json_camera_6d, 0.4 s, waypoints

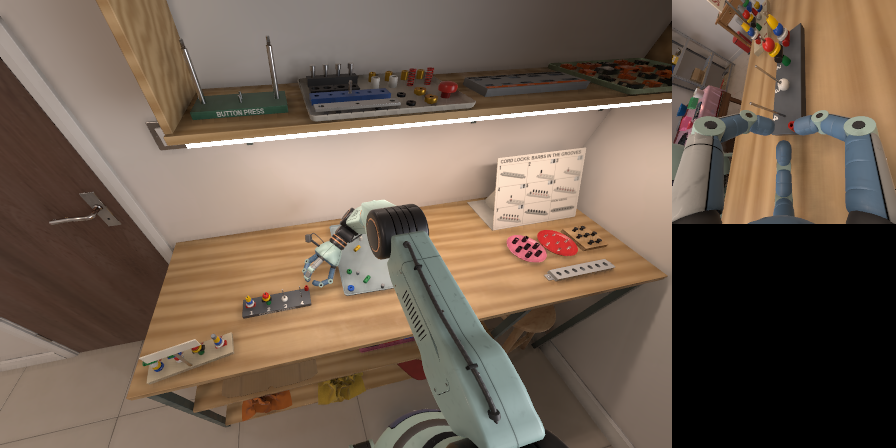R -92 191 825, -61 79 -6, 21 24 95, 24, tips 0 -20 132, 18 10 133, -17 10 133. Base. Camera 774, 0 -71 -71
{"arm": {"position": [-0.092, 0.191, 0.825], "rotation": [-0.766, -0.563, 0.312, 0.211, 0.238, 0.948], "gripper": 0.024, "thumb": [0.000, -0.020, 0.132], "index": [0.018, 0.010, 0.133], "middle": [-0.017, 0.010, 0.133]}, "base": [0.000, 0.000, 0.000]}

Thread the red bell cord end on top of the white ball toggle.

{"arm": {"position": [-0.093, 0.187, 0.819], "rotation": [-0.893, -0.446, 0.055, 0.170, -0.224, 0.960], "gripper": 0.024, "thumb": [0.000, -0.020, 0.132], "index": [0.018, 0.010, 0.133], "middle": [-0.017, 0.009, 0.133]}, "base": [0.000, 0.000, 0.000]}
